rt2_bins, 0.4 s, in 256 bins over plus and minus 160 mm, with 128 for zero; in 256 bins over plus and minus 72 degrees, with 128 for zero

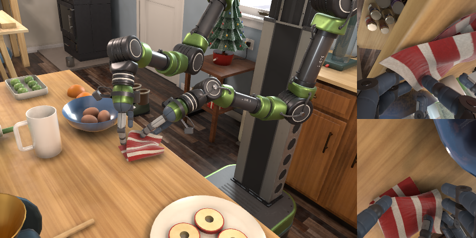R 692 -5 52, -3 -4 -100, -61 -79 5, 68, tips 0 -43 145, 12 42 147, -12 42 147. L 624 9 27, 64 -39 -66, 75 50 43, 11, tips 0 16 145, 12 -12 146, -12 -13 147. Camera 1063 663 532, -57 -66 -50, -78 63 6

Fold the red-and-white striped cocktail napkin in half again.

0 127 127 128 128 128 127 116 128 128 128 128 128 128 128 128 128 128 128 128 128 128 128 225 128 128 128 128 126 128 128 128 128
